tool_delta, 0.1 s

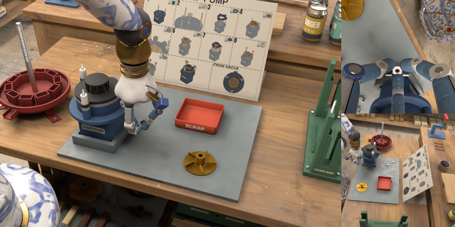R -71 587 700, 0 100 0, -98 0 -19, 11, tips 0 -14 145, 11 6 144, -12 7 145. Base. Camera 1530, 0 62 79, 100 -1 0

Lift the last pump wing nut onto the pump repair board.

R500500552501500496489t500508496i490497495m512492493 B500500500
